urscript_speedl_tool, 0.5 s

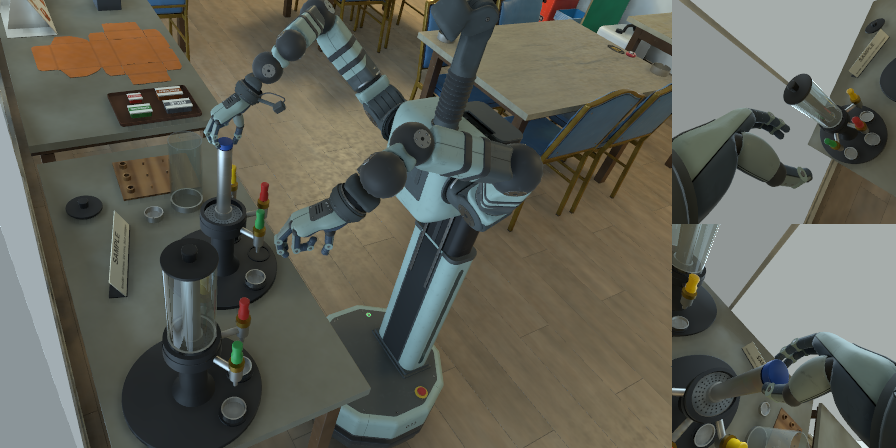R -146 759 1094, -2 100 -1, -88 -2 -48, 31, tips 13 18 104, 20 61 105, 5 62 105, -8 36 47. L 50 653 656, 1 100 1, 99 -1 12, 55, tips 13 -5 104, 20 -73 105, 6 -73 106, -8 -34 55. Base. Camera 1939, 10 66 74, 99 -16 0

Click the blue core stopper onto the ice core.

speedl(in_tool([0.000, -0.003, 0.037, 0.00, 0.00, 0.00]), a=5) # right
rq_move(208) # right
set_thumb([0.003, 0.029, -0.010]) # right
set_index([-0.003, -0.015, -0.004]) # right
set_middle([0.001, -0.015, -0.006]) # right
set_ring([0.000, 0.000, 0.000]) # right
speedl(in_tool([0.000, 0.001, 0.000, 0.00, 0.00, 0.00]), a=5) # left
rq_move(79) # left
set_thumb([0.000, 0.000, 0.000]) # left
set_index([0.000, 0.000, 0.000]) # left
set_middle([0.000, 0.000, 0.000]) # left
set_ring([0.000, 0.000, 0.000]) # left
set_base([0.000, 0.000, 0.000])
